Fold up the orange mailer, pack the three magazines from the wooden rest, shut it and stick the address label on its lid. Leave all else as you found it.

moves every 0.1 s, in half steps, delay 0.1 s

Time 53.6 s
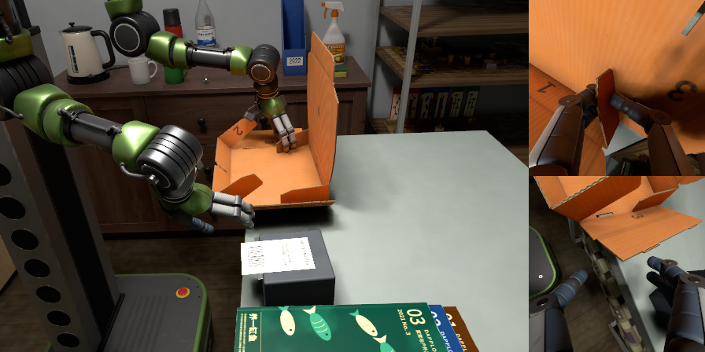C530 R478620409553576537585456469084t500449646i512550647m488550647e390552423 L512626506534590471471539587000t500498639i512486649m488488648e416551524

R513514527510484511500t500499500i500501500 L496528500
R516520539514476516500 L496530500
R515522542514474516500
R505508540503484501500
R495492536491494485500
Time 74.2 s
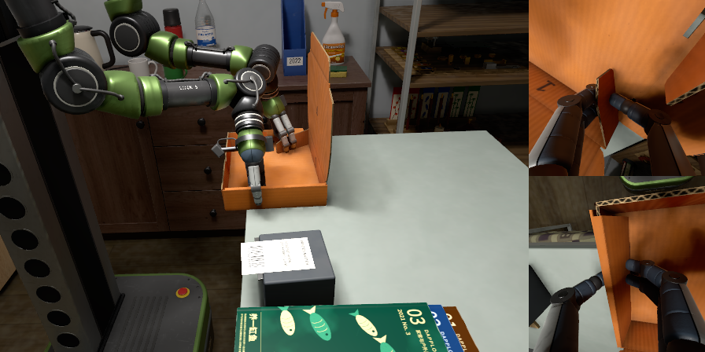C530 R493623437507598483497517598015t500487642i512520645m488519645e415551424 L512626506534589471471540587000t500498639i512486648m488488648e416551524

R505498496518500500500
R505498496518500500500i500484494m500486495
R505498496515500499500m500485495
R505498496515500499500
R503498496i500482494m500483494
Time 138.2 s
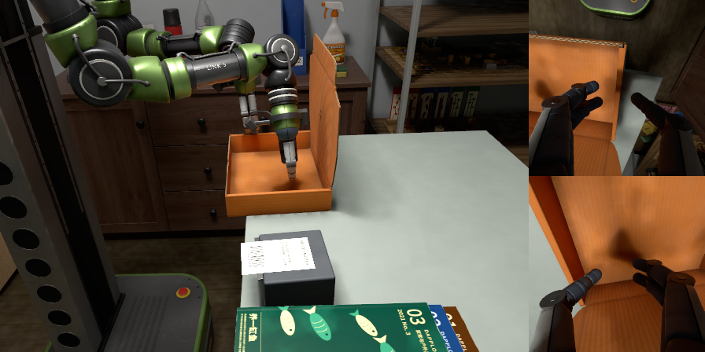C530 R510610448511599513499487599041t500471645i512529647m488529646e425549427 L486608505511599491497510599042t500529645i512468649m488472647e402553527

R460466373526542479500t500504500i500495500m500496500 L386516432507508497500t500503500
R463472374526542479500t500499501i500500501 L403536424507508497500t500506500i500494499m500494500
R463476374526542479500t500505499i500496499m500497499 L421550411506508495500t500503500i500497500m500496500
R460478373526540479500t500502500i500497500m500498500 L450558398506508495500t500506500i500494500m500494500
R458482372525540477500t500504499i500495499m500497500 L475560386506508495500t500504500i500497500m500496500
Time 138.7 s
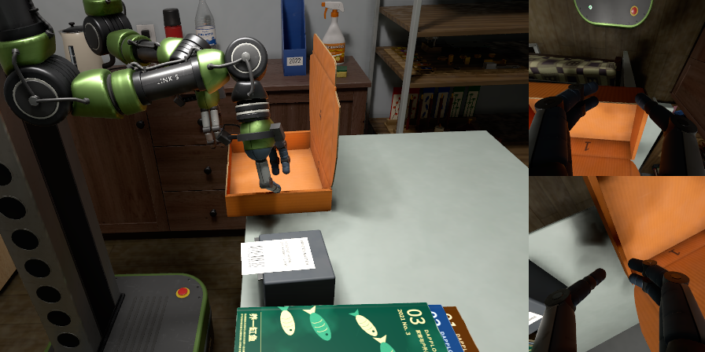C530 R503603422530592525523467592029t500477645i512523646m488524646e406552418 L466613490514599496503504600052t500535645i512466647m488466647e394552534

R458486372525540477500t500510497i500492498m500492498 L501556380505508496500t500506500i500494500m500494500
R458490372525542477500t500501500i500499500m500500501 L520550382505506496500i500497500m500496500
R458494374526542479500t500497502i500502501m500500501 L536534417503506496500t500504500i500496500m500496500
R459498375526542479500 L546518456t500503500i500497500m500497500
R459502375526542479500 L549506490500504500500
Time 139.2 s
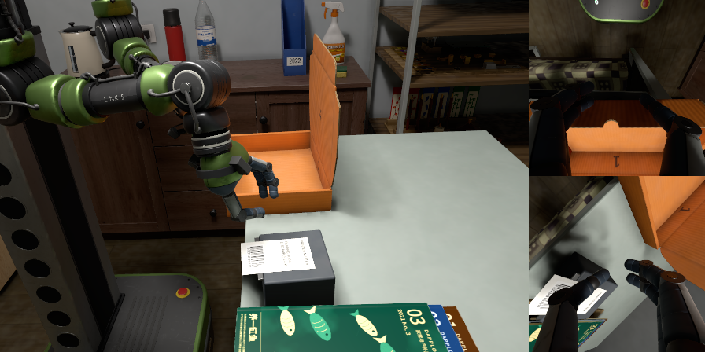C530 R495601394553579530542445572025t500479645i512520646m488521647e392552420 L469623468517598499508499600065t500542645i512460647m488460647e407552519

R460506377525542477500 L551502505498504501500i500498500m500498500
R460510377525542477500 L551500509497504499500t500501500
R462516376523542478500 L553500508499504498500t500501500i500498500m500498500
R464520376524542480500 L553502508499504498500
R464526376526542479500 L550500508500504500500t500501500i500499500m500498500
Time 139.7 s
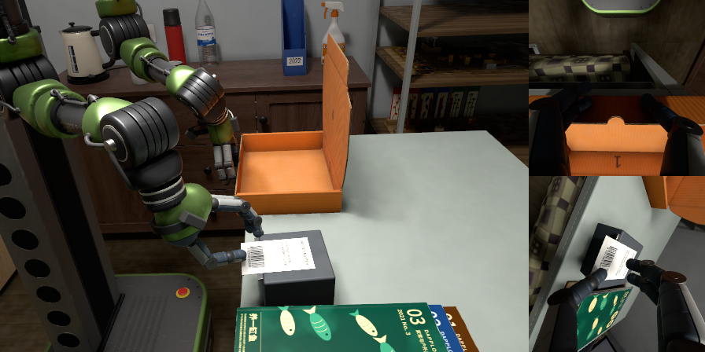C530 R488603369572565525549427548026t500478646i512521647m488521647e394552423 L479623469517598498511500599069t500543645i512457647m488458647e412551516

R465530377526542479500 L537500507500504500500
R463534378526542479500 L516498506
R464538380526542479500 L486490502
R465542382526542479500 L461476507497500499500t500498500i500503500m500503500
R466548381524542480500 L466448536486498502500t500495500
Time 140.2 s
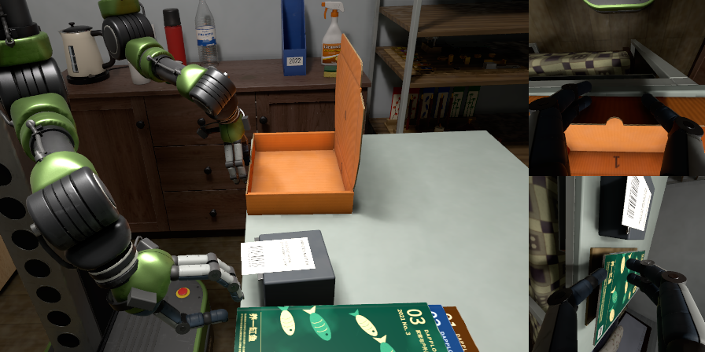C530 R483609346585551514548415522026t500478646i512521647m488521647e400552418 L483623469517599498512500599070t500544645i512457647m488456647e413551515

R470548388522540481500 L485422571470498507500t500489499i500508499m500508499
R478536420516530486500 L516412601457498511500t500499500i500501500m500501500
R487518458 L540416614450498512500t500492499i500507499m500507499
R493506486 L561436617446498512500t500499500i500503500m500503500
L577456616446498512500t500494500i500504500m500504500
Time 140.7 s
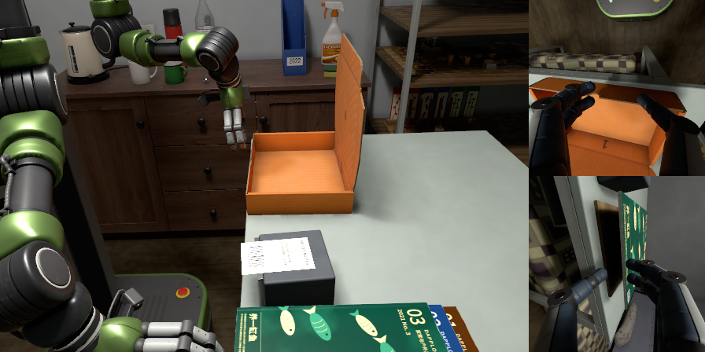C530 R478616329592540501540408501026t500478646i512521647m488521647e405552405 L483609484511596475510524597056t500536645i512463646m488463646e403552526

R498500501500500500500 L589482615446498512500t500487498i500510499m500510499
L600500610448498511500t500496501i500505501m500505501
L603520606448496511500m500504501
L603536602448496511500t500499500i500502500m500502500
L601552598446496512500t500499500i500503500m500503500
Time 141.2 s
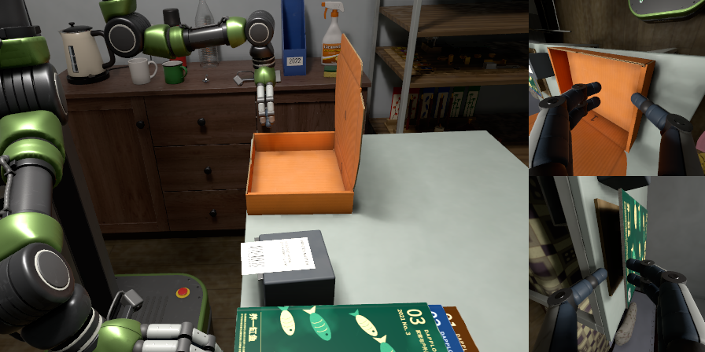C530 R478616328592540501540408501026t500478646i512521647m488521647e405552405 L503608506502578438504562578042t500529646i512470647m488470647e415551527

L593560589450496510500t500495499i500504499
L565546564463498506500t500491498i500507499m500506499
L533526538479498503500t500499500i500501500m500501500
Lt500503501
hold
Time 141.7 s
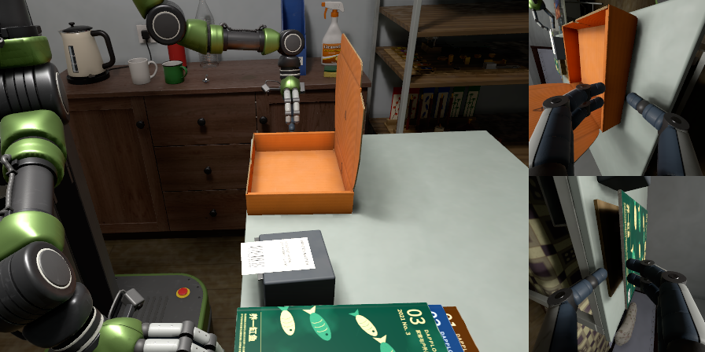C530 R478616329591540501540409501026t500478646i512521647m488521647e405552405 L516615518500561421500579561033t500524645i512475646m488474646e434546534

hold
hold
R516500501 Li500499500
R531502501
R545504501
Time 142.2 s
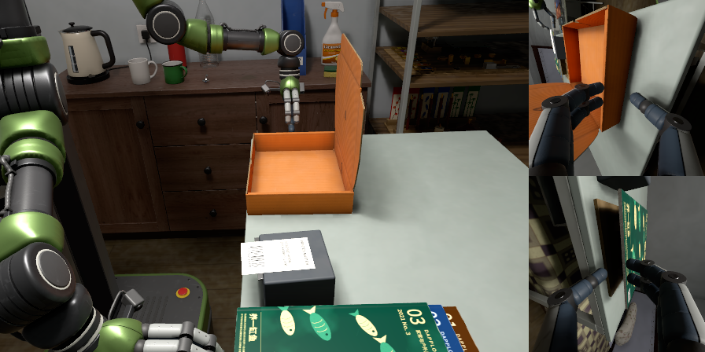C530 R480617329591540501540409501026t500478646i512521647m488521647e406551404 L516615518500561421500579561037t500527645i512474646m488473646e434546534

R550502499
R553500500
R554500501
R554498501
R554498501
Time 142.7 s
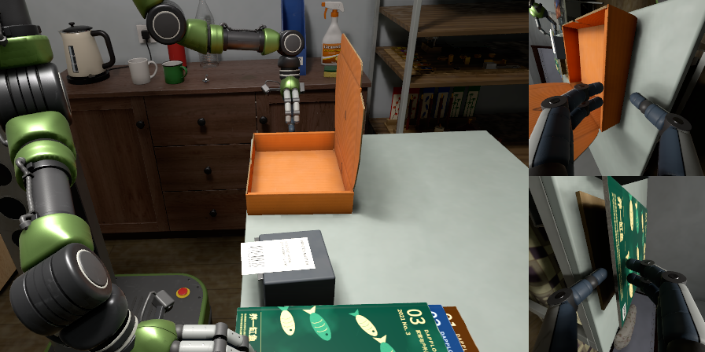C530 R490617328591540501540409501026t500478646i512521647m488521647e408551401 L516615518500561421500579561037t500527645i512473646m488473646e434546534

R554498501
R555498501
R554498501
R554498503
R554496501
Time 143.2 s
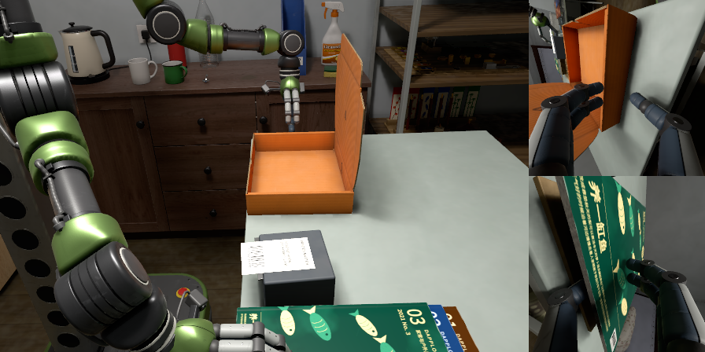C530 R502617328592540501540408501026t500478646i512521647m488521647e414549396 L516615518500561421500579561037t500527645i512473646m488473646e434546534

R554498503
R555498501
R552498502t500501500i500496500m500496500
R537500503i500495500m500495500
R521500501i500495500m500495500
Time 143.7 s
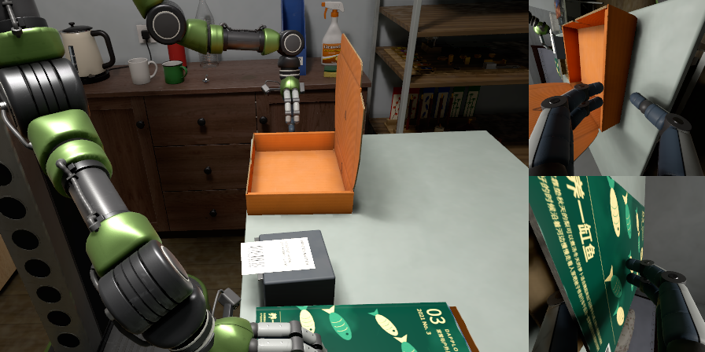C530 R513617329592540501540408501023t500478646i512519647m488519647e419547392 L516615518500561421500579561037t500527645i512473646m488473646e434546534

Ri500495500m500495500
R500498500i500495500m500495500
Rt500502500i500499500m500499500
R498500501t500512496i500493497m500493497
Rt500521491i500485493m500485493
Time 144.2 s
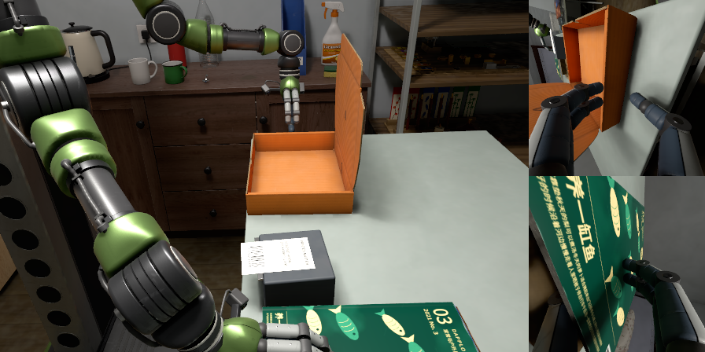C530 R513617329592540501540408501020t500479646i512516647m488516647e420547392 L516615518500561421500579561037t500527645i512473646m488473646e434546534

R500498500500500500500t500525487i500479490m500479490
R498494501500500491500t500520490
R498486501501500479500t500520491i500479491m500479491
R496482502502500471500m500480491
R496476502499500465500i500481492m500481492
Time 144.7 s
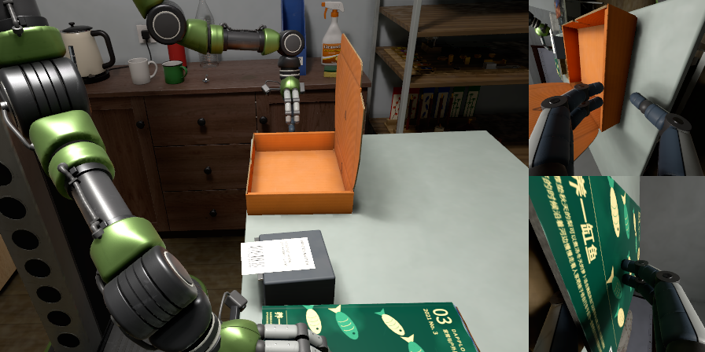C530 R514616329595532502532405500010t500484644i512512645m488512645e419547392 L516615518500561421500579561037t500527645i512473646m488473646e434546534

R498476501499500465500t500521490i500483492m500483492
R498476501498500463500
R498476501500500462500
R496476500500500462500
R496474500501500464500t500520491
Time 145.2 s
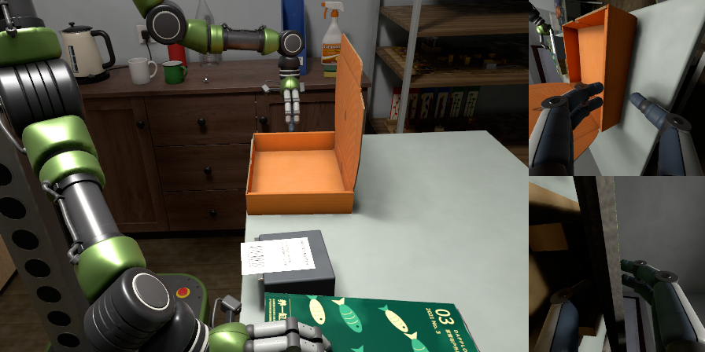C530 R514612329600507502507400500009t500485643i512511645m488511645e418547391 L516615518500561421500579561037t500527645i512473646m488473646e434546534

R496474500501500464500
R496470502500502462500i500483492m500483492
R498466501500502462500t500519492
R498460501499502461500i500482491
R500454500500500462500
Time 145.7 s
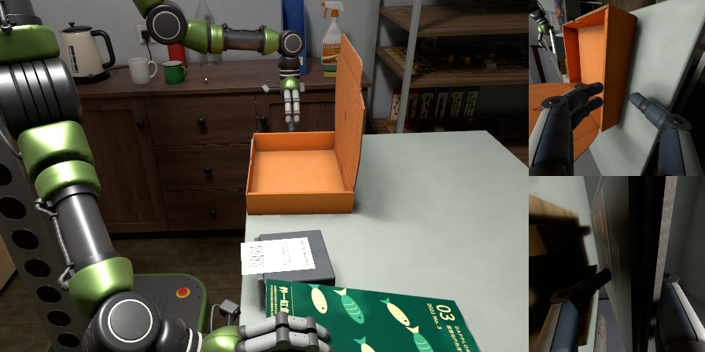C530 R514606328599483501483401500009t500486643i512512646m488512646e419545386 L516615518500561421500579561037t500527645i512473646m488473646e434546534

R498446501500500471500
R498436501
R495430504m500482491
R495430504
R495446504t500518492
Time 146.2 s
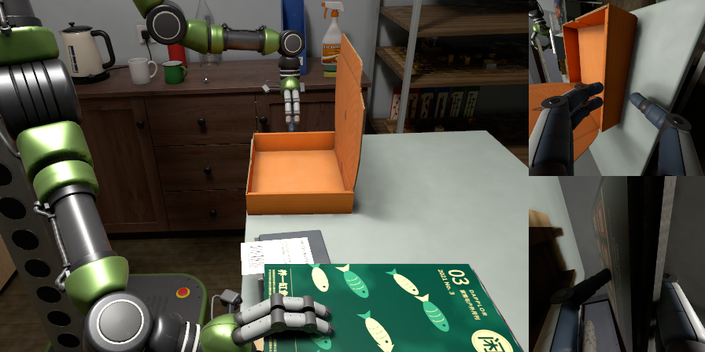C530 R514595328596472501472404500009t500486643i512512646m488512646e417547390 L516615518500561421500579561037t500527645i512473646m488473646e434546534

hold
hold
hold
hold
hold
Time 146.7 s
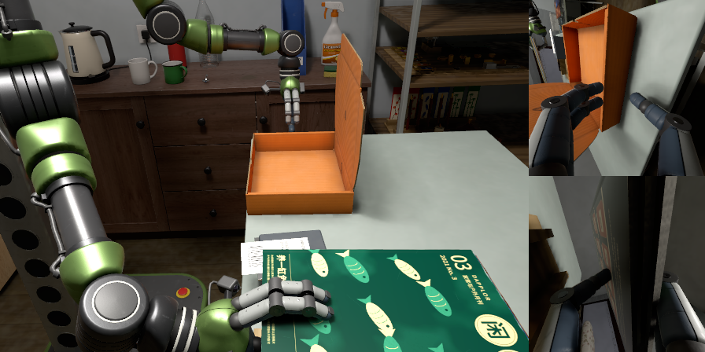C530 R513592328596472501472404500009t500485643i512512646m488512646e415548393 L516615518500561421500579561037t500527645i512473646m488473646e434546534

hold
Rt500518493
Ri500481491
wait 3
R484502523500490496500 L500498496t500498500i500501500m500501500
R467510547500480496500 L499498489t500493498i500505499m500505499
R448512573500468496500 L500498482500502500500t500496500i500505500m500504500
R438508589499460498500 L500500480t500496500m500504500
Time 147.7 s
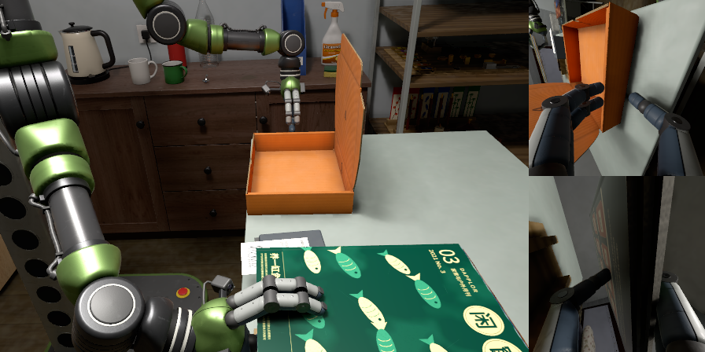C530 R511593332596472507472404498009t500485643i512511646m488511646e415548393 L516615517500561421500579561031t500524645i512475646m488475646e434546534

R432502600499454498500i500482490 L500500480t500497501i500504501m500503501
R428498611500450496500 L500500480500502500500t500496500i500504500m500504500
R431496616500448496500 L500498482t500496500i500505500m500504500
R433494620500446496500 L500498482500502500500t500495500i500505500m500505500
R440494621501446497500 L501498479t500496500i500505500m500504500
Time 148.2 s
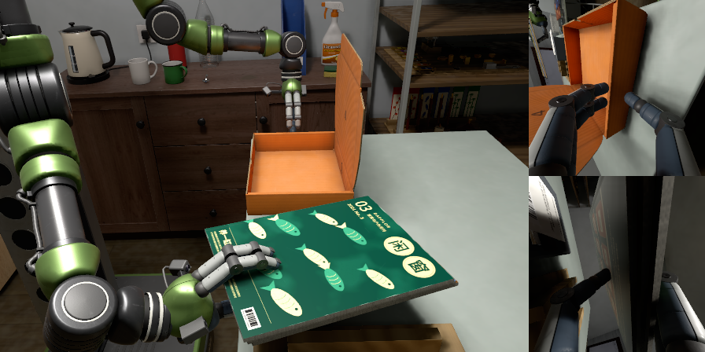C530 R496594356588472539474404489009t500485643i512511646m488511646e409550399 L517615512498561421501579561019t500518645i512482646m488481646e434546533

R446494625501446497500 L500500480500502500500m500504500
R454496628503446496500t500518493 L500500487t500497499i500502499
R459496630503446496500i500481490 Lt500493497i500506498m500505498
R469496632503446496500 Lt500499500i500501500m500501500
R480496635501446497500 L498498501t500497499i500503499m500503499
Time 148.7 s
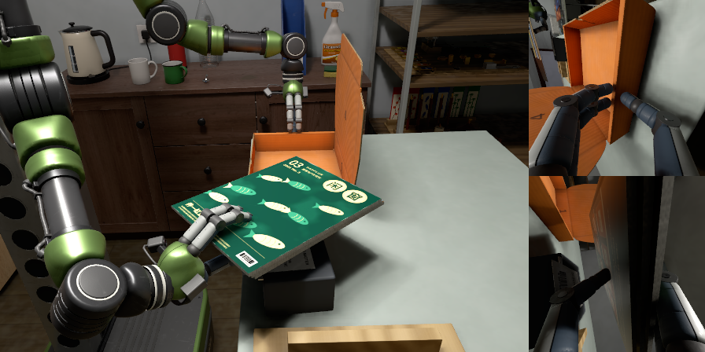C530 R487594381568472568480404480009t500485643i512511646m488511646e407551405 L517616509498562421501579562007t500512644i512488645m488486645e435546532

R493496636501446497500 Lt500495498i500505499m500505499
R504496640501446497500 Lt500503501i500498501m500500501
R520496641503448496500m500482490 Lt500504502
R533496641503448496500
R547498639502452499500
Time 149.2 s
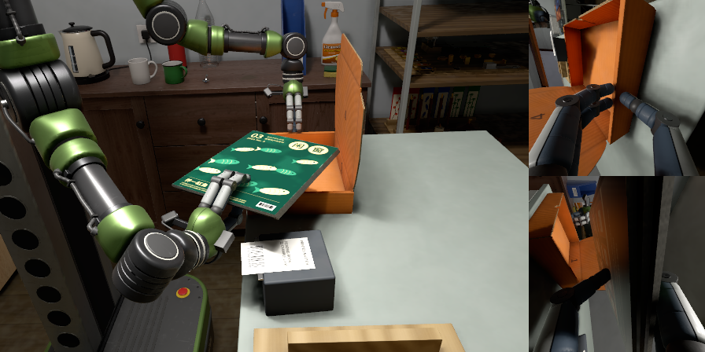C530 R487594406543471586487404475009t500485643i512511646m488511645e408552408 L517616509498562421501579562010t500514645i512487646m488487646e435546532

R560498638502454499500
R573498632502458499500
R584496626502460499500
R594496620502464499500
R594496611502468499500t500518493
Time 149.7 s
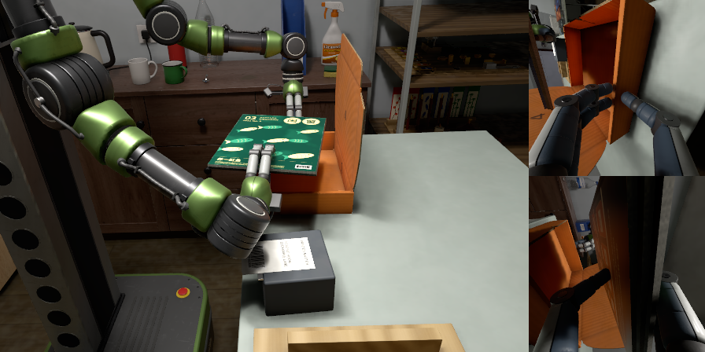C530 R502594434512471595496404471009t500485643i512511646m488511645e427548406 L517616509498562421501579562011t500515645i512486647m488487647e435546532

R569496580502478499500
R540494548
hold
R501494506
R496494502502500499500
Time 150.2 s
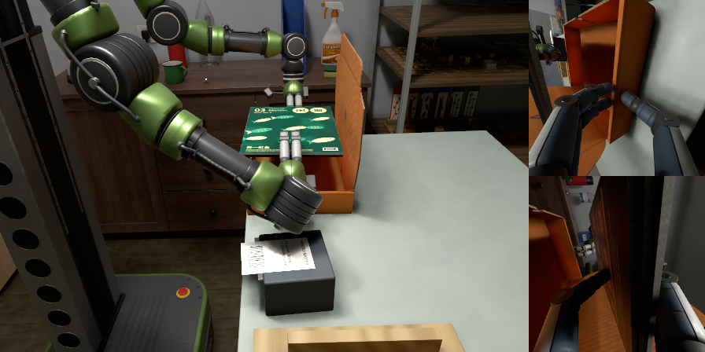C530 R511594444503471596499404471009t500484643i512511646m488511645e441542405 L517616509498561421501579561011t500515645i512486647m488487647e434546532

hold
hold
hold
R498496501i500481489
hold
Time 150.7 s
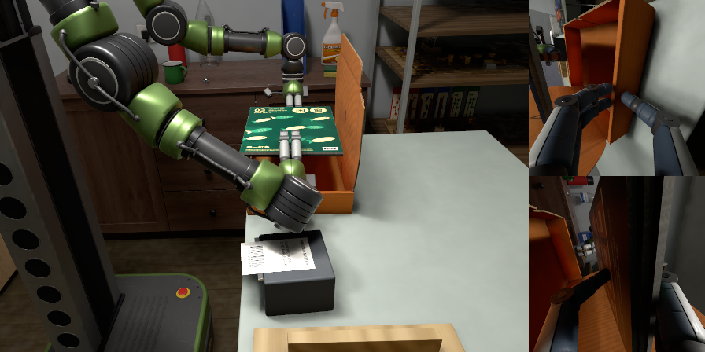C530 R511594444502472596499404472009t500484643i512511646m488511645e441542405 L517616509498561421501579561011t500515645i512486647m488487647e435546532

hold
hold
hold
hold
hold
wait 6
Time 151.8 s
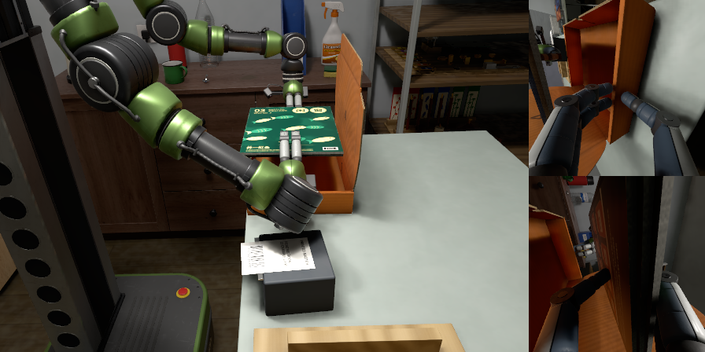C530 R511594444503472596499404472009t500484643i512511645m488511645e442542405 L517616509498561421501579561011t500515645i512486647m488487647e435546532

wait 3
Rt500517493m500482490
Ri500481489
hold
Rt500518494
hold
Rm500483491
Rt500519493i500482490
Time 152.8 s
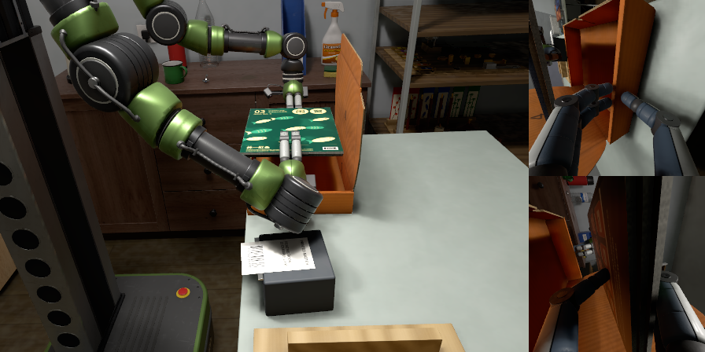C530 R511594444503472596499404472010t500483644i512510645m488510645e442542405 L517616509498561421501579561011t500515645i512486647m488487647e435546532

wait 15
Rt500520492
hold
hold
hold
hold
hold
hold
hold
hold
hold
hold
R509502505496498500500 L496498497
R519508509489496501500 L497498495
R524512513482496500500 L496498491
R518514516478496499500 L498500490
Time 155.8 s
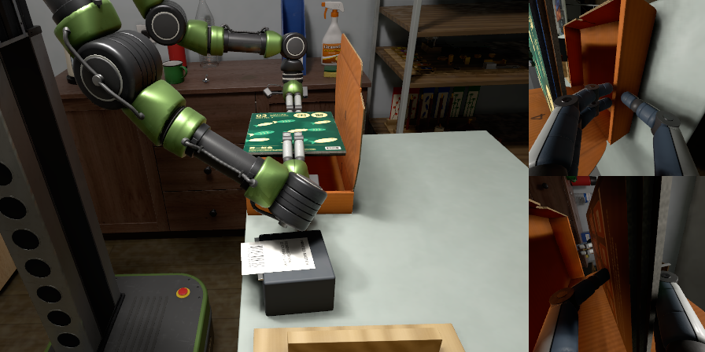C530 R513596445501477597499403477010t500483644i512510645m488510645e445541405 L517616509498561421501579561011t500515645i512486647m488487647e434546532

R510512517476498500500
R502512519473500499500 L496498497
R499510521473500499500
R497510521473500499500
R497510521473500499500
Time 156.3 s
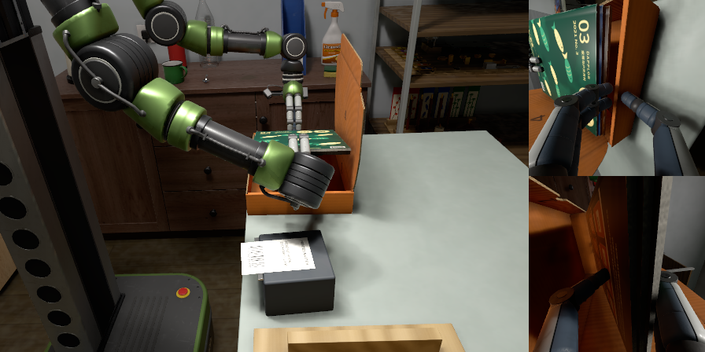C530 R515599449500494600499400494010t500483644i512510645m488510645e441543408 L517616508498561421501579561012t500515645i512486647m488487647e434546531

R498512519473500499500
R499512521473500499500
R498510519474500501500t500515495i500486493m500487494 L497498499502500499500t500503500i500498500m500497500
R498506514482500500500t500505498i500495498m500496498 L498498496513500499500
R497500508488500499500t500499500i500501500m500501500 L497496493523500498500t500504500i500496500m500496500
